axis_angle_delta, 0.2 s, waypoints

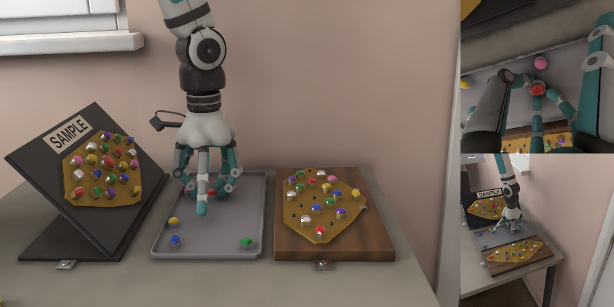R 491 235 761, 0 0 -100, 95 31 0, 32, tips 0 -24 146, 109 -35 132, 14 20 146, -14 19 146, -110 -35 132. Base. Camera 598 -587 1100, -8 95 -31, 100 6 -5

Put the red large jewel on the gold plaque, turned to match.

position: 0.0 0.0 -0.2; rotation: 0.47 -0.88 0.03 0.1; gripper: 2.3; thumb: 0.0 0.5 0.0; index: 0.4 -0.1 -0.4; middle: -0.3 -0.4 0.0; ring: 0.3 -0.4 0.0; little: -0.3 -0.1 -0.4
